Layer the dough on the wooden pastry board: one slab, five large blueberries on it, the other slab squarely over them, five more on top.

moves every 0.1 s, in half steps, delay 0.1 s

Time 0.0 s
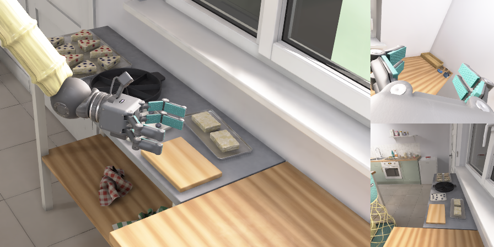C533 R501669506594506465466488407112e370574534

hold
B505500502
B518500507
B533500513
B544501518
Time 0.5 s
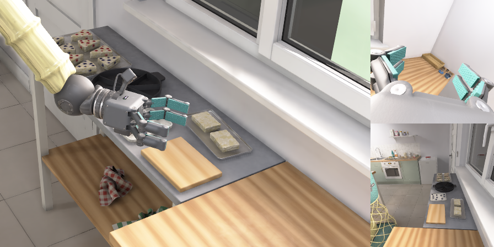C533 R507669514594506467468488406112e375574540

B550501521
R499498501 B549501519
B541501515
B527500510
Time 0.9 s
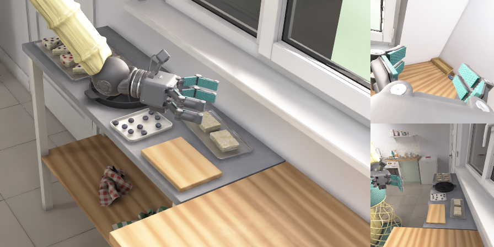C533 R524670541596507473474487404112e390574558

hold
hold
hold
hold
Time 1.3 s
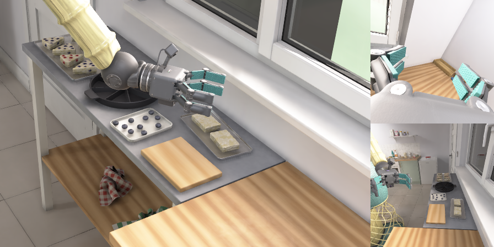C533 R525669543596506473474488404112e392574560

hold
hold
hold
hold
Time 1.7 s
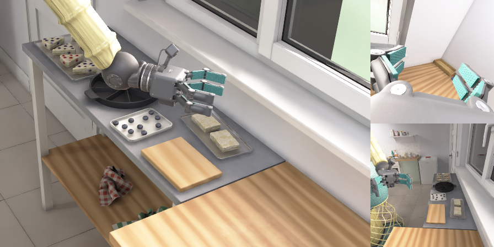C533 R525669543596506473474488404112e392574560

hold
hold
R498504506501500501500
R498510517506502502500
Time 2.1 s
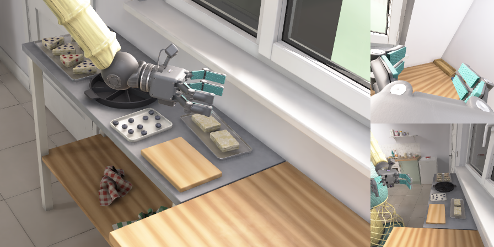C533 R525670544596507473474488404112e392574560

R501526541515504508500
R502544566522506511500
R501558589529508515500
R500566602532508518500
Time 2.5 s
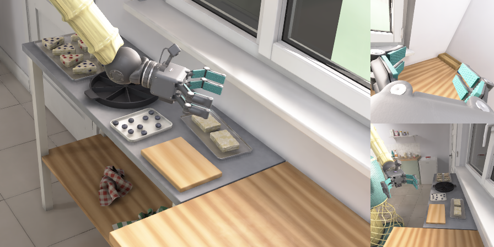C533 R525678557594519471470501405112e393577569

R500570605534506519500
R502570603535506521465
R503570605534506522500e532512521
R502570606534504522500
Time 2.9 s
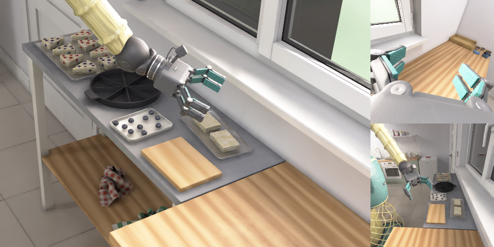C533 R526696583587542474462522410093e398581578

R502570606534504522500
R500568605533504524500
R500568605531504525500e572512492
R500568605531504525500e585514482
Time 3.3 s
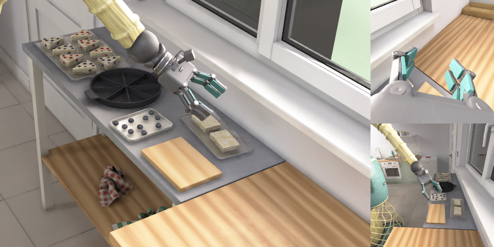C533 R526709604578559482454534418077e411584580

R503568605533504526500e592520480
R503568605531504525500e598526483
R503568605530506527500
R502568603530506527500
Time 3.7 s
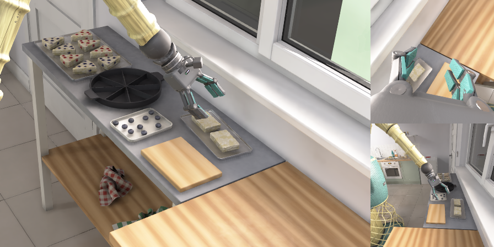C533 R526725627564576494443542429077e432590577

R502568603530504527500
R502568603527504527500
R503566602526506528500
R503566602527506530500e612578482
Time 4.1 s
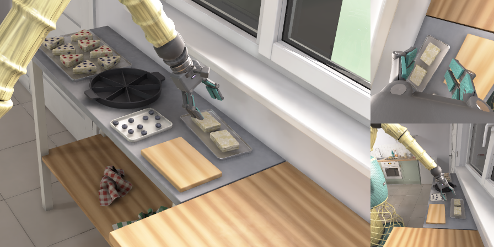C533 R526740651547588508431542441077e454603576

R503562593527506527500e602580481
R503554581526506525500e590578483
R504540562520506520500e570566485
R502528542514504515500e549550487
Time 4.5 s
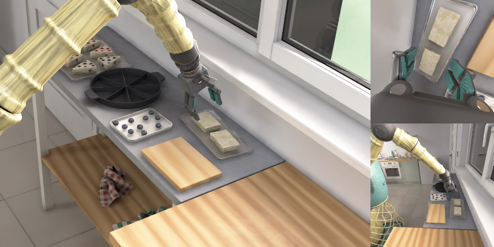C533 R527752669531593521420537452077e473620574

R500516524510502509500e531530490
R501506511e515512492
R500502503501500501500e505504497
hold
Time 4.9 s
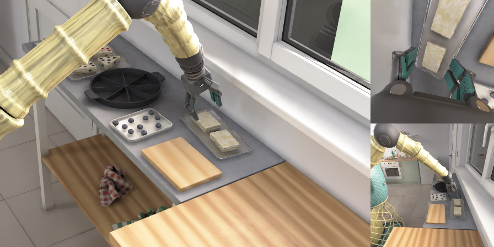C533 R527754673527593525418535455077e477624573

hold
hold
R500508503495500506500
R502520510488500513500
R505534515483500519500
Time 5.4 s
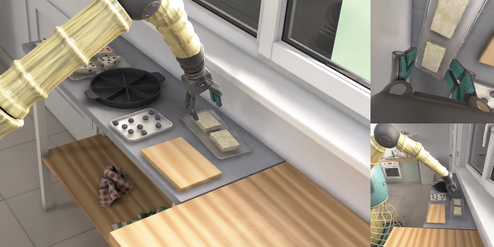C533 R527755673524595522417531454077e481629573

R505542518477500523500
R504542517477500523500
R501542517480500522500
R501540514485500516500
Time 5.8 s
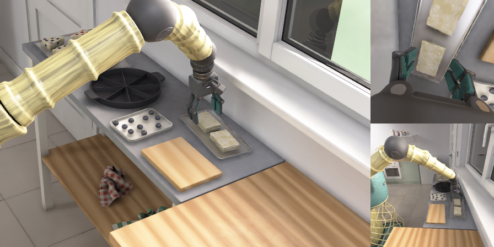C533 R528765677505600504413506451077e487645580

R500536508491500510500
R500522503
R497510500
hold
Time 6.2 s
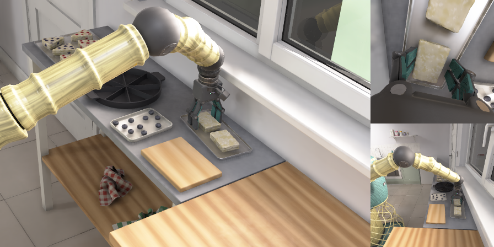C533 R528771679500600500413500450077e489652584

R500500500
hold
hold
hold
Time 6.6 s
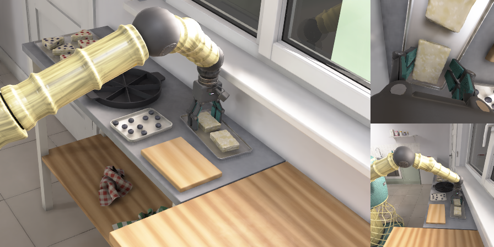C533 R528771679500600500413500450077e489652584

R499502501
R499506501
R500510500
R500508500
R500498500
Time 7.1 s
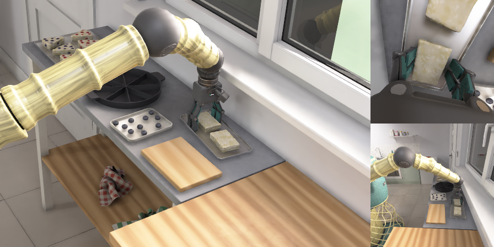C533 R528772679500600500413500451077e489652584

hold
R499500499
hold
hold
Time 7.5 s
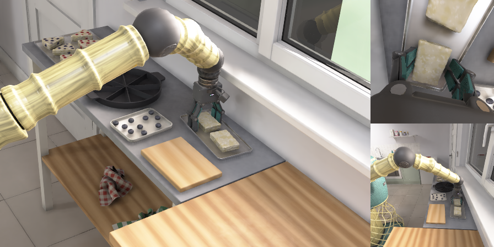C533 R528772679500600500413500450077e489652584

hold
R496498499
R493496496500500500491
R493494493
R493494493500500500484
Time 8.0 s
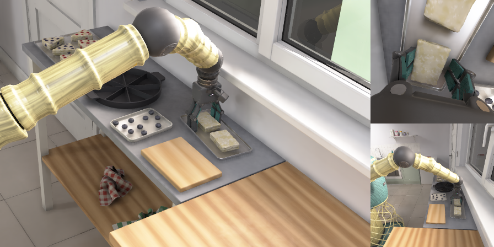C533 R528771678500600500413500451072e488651583

R493494496
R496496499499502501489
hold
R500500500500500500500
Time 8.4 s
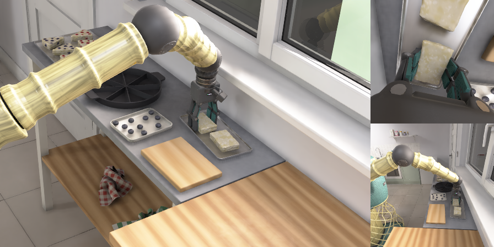C533 R526770677500600500413500451052e488650583

hold
R499498499
R498484496
R495466488
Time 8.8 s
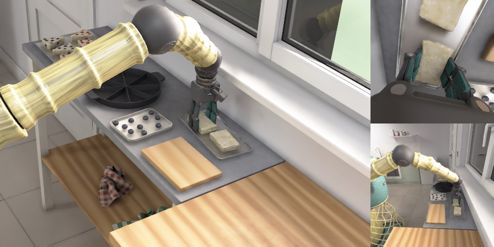C533 R526769677500600500413500451051e488649582

R485456457500498500500
R474458421500496500500
R466474394500496500500e505438410
R463490382500494500500e504444405
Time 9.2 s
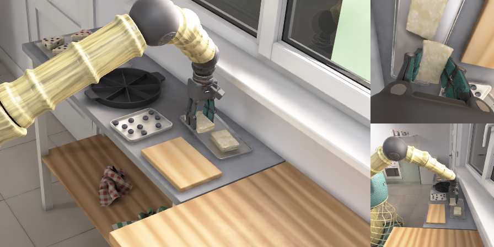C533 R521762661500600500414500449051e488637568

R462498380499494501500e500450406
R460498379497494500500e497456407
R459500381
R462504389499496501500
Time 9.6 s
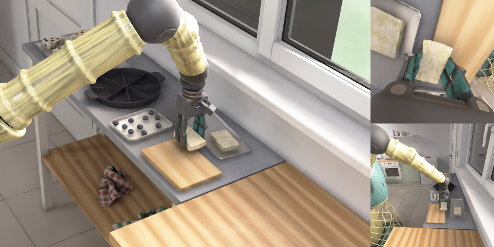C533 R513762635501600500416501446051e487626548

R474516418499496501500
R484524449
R493520478
R497510495
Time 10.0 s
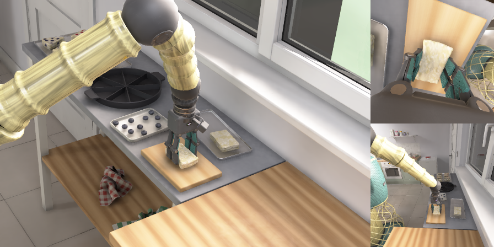C533 R509766622500600500417500444051e487624540

hold
R499500501
R500500500
hold
R500500500500500500515
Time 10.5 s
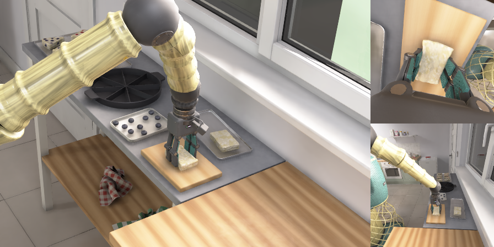C533 R509767622500600500417500444051e487624541

hold
hold
hold
R497496500
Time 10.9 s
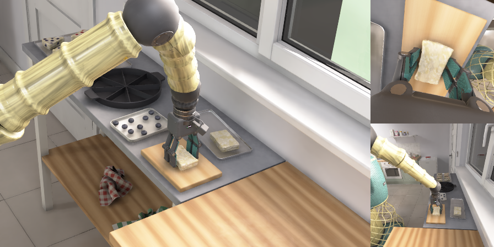C533 R509767622500600500417500444066e487625541

R497482500
R500466500
R500458500
R499458501500498500460e493488478
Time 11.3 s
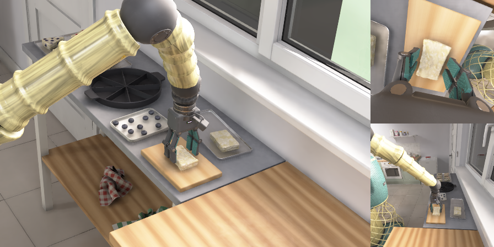C533 R509761622500600500417500444066e486622538

R496472504
R491490510496500499500
R471500539490498494500
R447500568484494488500
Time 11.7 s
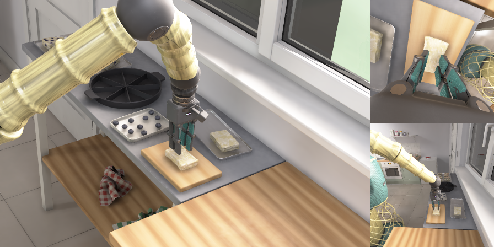C533 R505757628503600495418500443026e483619543

R430500590479492484500e443476645
R425500596478490483500
R426502595478490483500
R429504592479492484500
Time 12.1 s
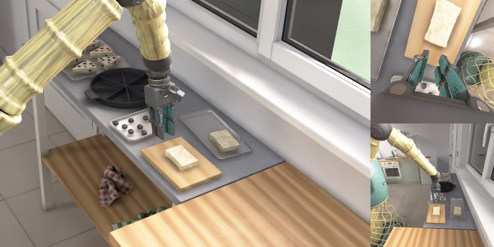C533 R491757646515597481422500438026e468615576

R439514577484494488500e439516614
R456526555488494489500e460524585
R479526527494496495500e479520551
R493518507e494512519
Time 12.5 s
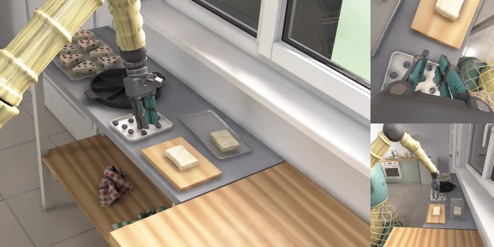C533 R481762658524593472424500435026e457619596

hold
hold
hold
hold
R500502500
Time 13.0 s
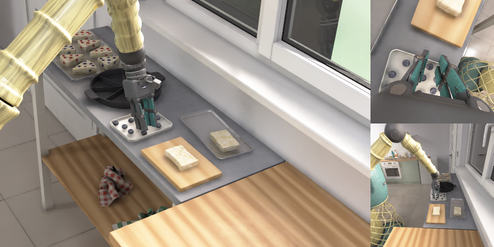C533 R481763659523593473424500435026e458619596

R500506500
R501510499
R500510497
R500510497
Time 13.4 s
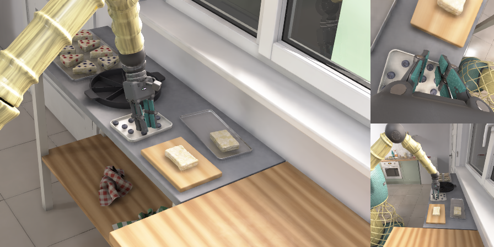C533 R482764658523593473424500435026e458620597

R500510500
R500510500
R500508500
R500508500
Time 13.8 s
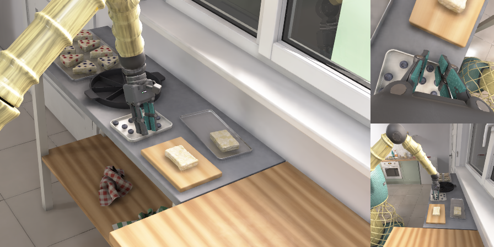C533 R482767658523593473424500435026e458622598

R499510501
R497510500
R499510499
R500510500
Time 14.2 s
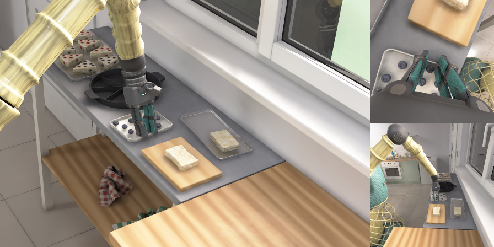C533 R482769658524593473424500435026e458623599

R500500500
hold
hold
hold
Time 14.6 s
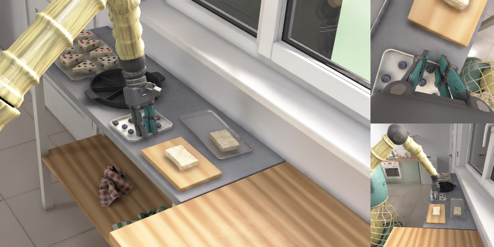C533 R482769658523593473424500435026e458623599

hold
hold
R499498501
R497496500500502500493
hold
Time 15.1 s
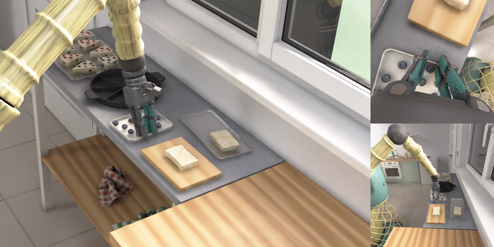C533 R481768658523593473424500435020e458622599

R500498500
hold
R500496500
R501486499500498500500
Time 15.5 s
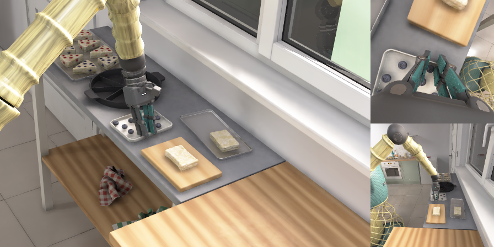C533 R482768658523593473424500435019e458622599

R505472494500494500500
R521456473500482500500
R540448452500468500500
R556462432500454500500e527462412
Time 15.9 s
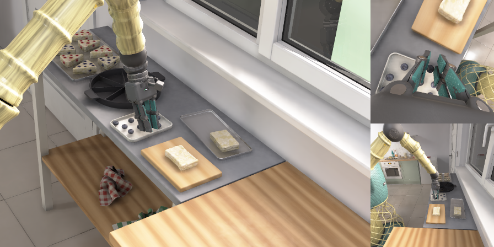C533 R488758651528593477437500422019e459615589

R566482420500446500500e537472404
R570496418500444500500e540480401
R569498419500444500500e539486399
R565498421500444500500e539490396
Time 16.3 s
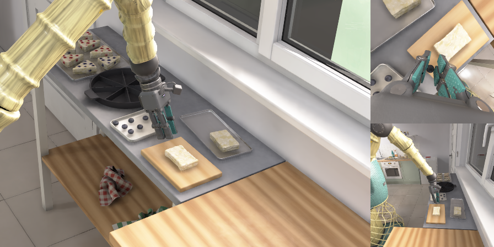C533 R501757635534594489470500405019e468611567

R561498426500448500500e537496399
R545504444500462500500e527502428
R526512467500478500500e517506459
R511510488499490499500e509506487
